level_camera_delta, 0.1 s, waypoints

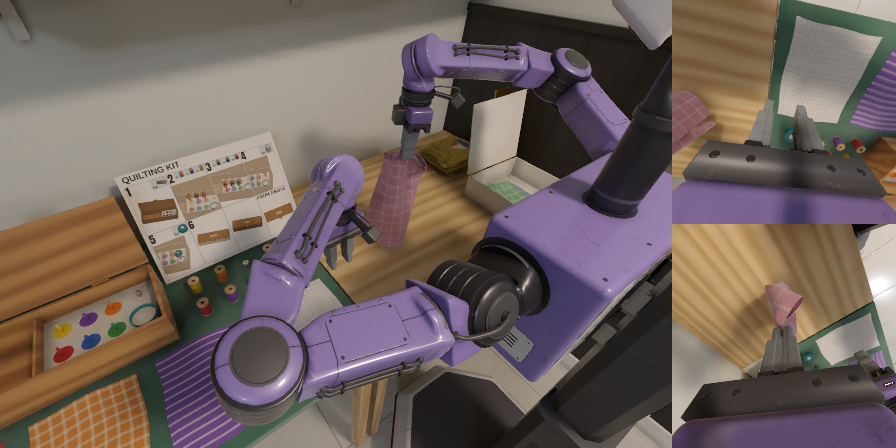R 163 412 708, -4 100 0, 14 0 -99, 2. L -4 537 484, 0 100 0, -84 0 -54, 29. Base. Camera 717, -1 67 74, 100 2 0

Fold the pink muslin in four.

R509478503500516502501 L500500500500500501500 B500500500
